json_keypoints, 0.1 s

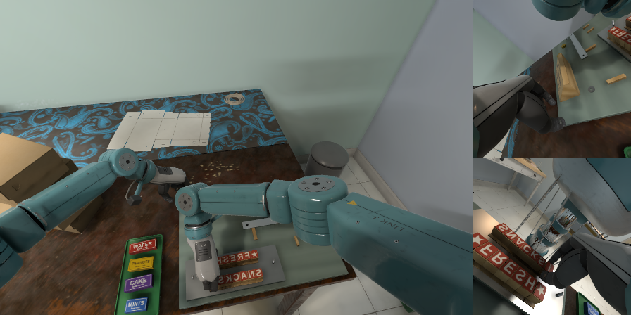R 305 16 802, -13 0 -99, -99 0 13, 8, tips 16 30 124, 15 62 125, 7 45 63. L 553 95 840, 0 1 -100, -37 93 1, 19, tips 15 -23 124, 15 -71 126, 6 -43 74. Base. Camera 129 -14 1421, 69 -12 -72, -18 -98 0
{"right": {"points": [321.1, 15.4, 920.7, 319.2, 15.8, 799.9, 291.0, 15.8, 803.7], "thumb": [16.2, 30.0, 123.9], "index": [15.5, 62.0, 125.3], "middle": [6.9, 44.9, 62.6]}, "left": {"points": [553.5, 94.1, 959.9, 546.1, 113.2, 840.0, 560.6, 76.5, 839.7], "thumb": [15.0, -22.8, 124.1], "index": [15.0, -71.1, 125.7], "middle": [6.2, -43.4, 74.4]}, "base": [0.0, 0.0, 0.000]}

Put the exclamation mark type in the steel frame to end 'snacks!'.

{"right": {"points": [318.4, 15.0, 920.2, 316.6, 15.7, 799.8, 296.7, 15.7, 801.7], "thumb": [17.3, 39.9, 121.1], "index": [16.9, 52.0, 122.3], "middle": [6.8, 45.1, 62.8]}, "left": {"points": [553.7, 94.3, 960.1, 546.2, 113.4, 840.2, 560.7, 76.6, 840.0], "thumb": [14.6, -22.7, 124.2], "index": [14.7, -71.3, 125.7], "middle": [6.1, -43.4, 74.5]}}
